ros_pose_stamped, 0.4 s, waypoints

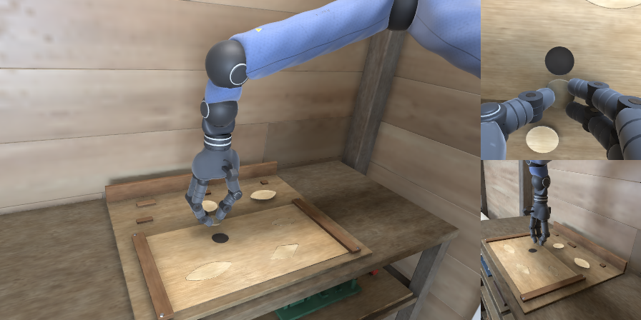R 691 90 61, 0 -1 -100, 6 100 0, 13, tips 0 -19 177, 15 17 178, -15 17 178. Camera 125 403 499, 76 -51 -41, -52 -85 9
pose: {position: {x: 0.6911, y: 0.0898, z: 0.0613}, orientation: {x: 0.032, y: 0.999, z: -0.003, w: 0.002}}
gripper: {position: 0.0132}
thumb: {thumb_x: 0.0000, thumb_y: -0.0189, thumb_z: 0.1767}
index: {index_x: 0.0152, index_y: 0.0168, index_z: 0.1780}
middle: {middle_x: -0.0152, middle_y: 0.0169, middle_z: 0.1780}

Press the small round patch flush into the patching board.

pose: {position: {x: 0.6580, y: 0.0911, z: 0.0465}, orientation: {x: 0.033, y: 0.999, z: -0.001, w: 0.001}}
gripper: {position: 0.0000}
thumb: {thumb_x: 0.0000, thumb_y: -0.0139, thumb_z: 0.1747}
index: {index_x: 0.0152, index_y: 0.0138, index_z: 0.1770}
middle: {middle_x: -0.0152, middle_y: 0.0138, middle_z: 0.1773}
